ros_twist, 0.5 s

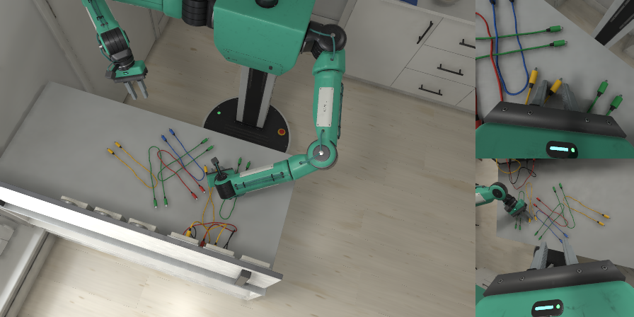R 438 -337 345, 28 35 -90, 30 -92 -26, 31. L 502 -24 16, -54 -35 -77, -54 84 0, 31. Base. Camera 1031 149 1468, -39 -7 -92, -30 95 6

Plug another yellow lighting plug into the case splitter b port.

right_twist: {linear: {x: 0.000, y: 0.000, z: 0.000}, angular: {x: 0.00, y: 0.00, z: 0.00}}
right_gripper: {position: 0.031}
left_twist: {linear: {x: 0.001, y: 0.001, z: -0.001}, angular: {x: 0.00, y: 0.01, z: 0.00}}
left_gripper: {position: 0.000}
cmd_vel: {linear: {x: 0.000, y: 0.000}, angular: {z: 0.000}}
